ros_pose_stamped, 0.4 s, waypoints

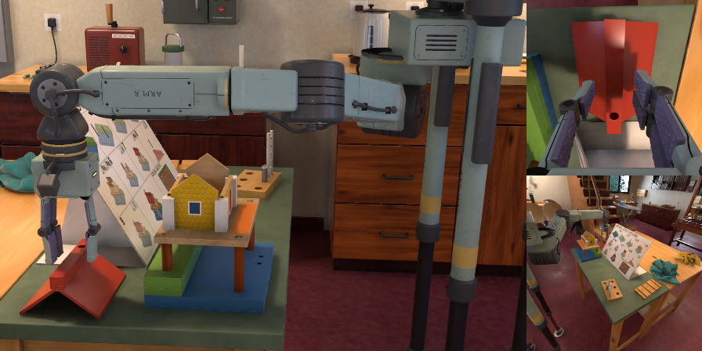R 766 327 79, 0 0 -100, 100 -9 0, 46. Base. Camera 485 1316 510, -1 -95 -30, -100 1 1
pose: {position: {x: 0.7661, y: 0.3270, z: 0.0794}, orientation: {x: -0.739, y: -0.673, z: 0.001, w: 0.001}}
gripper: {position: 0.0460}
base: {forward: 0.0000, left: 0.0000, turn_left: 0.000}

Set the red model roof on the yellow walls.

pose: {position: {x: 0.7662, y: 0.3260, z: 0.0674}, orientation: {x: -0.741, y: -0.671, z: 0.001, w: 0.000}}
gripper: {position: 0.0290}
base: {forward: -0.0004, left: 0.0005, turn_left: 0.000}
